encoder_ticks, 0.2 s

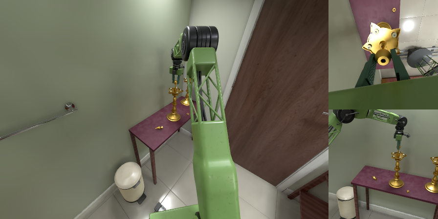R joints 4 40 70 0 70 37, 983 -67 1092, 0 0 -100, -66 -75 1, 37. Torso joints 566. Base. Head -9 35. Camera 27 182 1504, 81 -12 -58, -15 -99 0
2094,2501,2845,2045,2848,2472,37,566,0,0,2048,1950,2452

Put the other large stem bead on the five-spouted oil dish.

2094,2506,2860,2045,2828,2472,0,566,0,0,2048,1952,2452
